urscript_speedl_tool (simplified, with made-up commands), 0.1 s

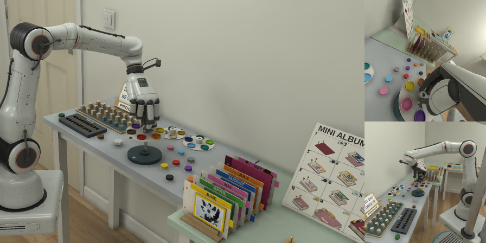R -84 658 1434, -2 100 -1, 47 0 -88, 17, tips 21 48 177, 34 85 178, 9 87 178, -14 61 79, -31 60 72. Base. Camera 1595, 3 40 91, 100 -8 0

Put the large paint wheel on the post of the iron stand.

speedl(in_tool([0.003, 0.001, 0.021, 0.00, 0.00, 0.00]), a=5)
rq_move(251)
set_thumb([0.000, 0.000, 0.000])
set_index([0.000, 0.000, 0.000])
set_middle([0.000, 0.000, 0.000])
set_ring([0.000, 0.000, 0.000])
set_little([0.000, 0.000, 0.000])
set_base([0.000, 0.000, 0.00])
